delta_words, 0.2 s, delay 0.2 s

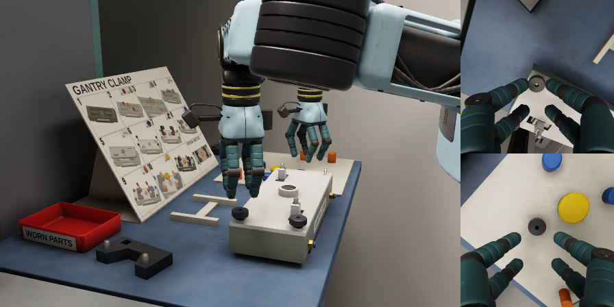R 192 313 1141, 0 100 0, -51 0 86, 37, tips 19 -26 131, 19 27 131, -19 26 131, -19 -26 131. L 17 252 724, 0 100 0, -15 0 99, 18, tips 19 17 131, 19 -17 131, -19 -17 131, -19 17 131. Base. Camera 370, 0 26 96, 100 0 0

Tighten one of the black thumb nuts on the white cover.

R down 25 cw 2t500500500i500500500m500500500r500501500 L close 1t500500499i500500499m500500499r500500499 B500500500
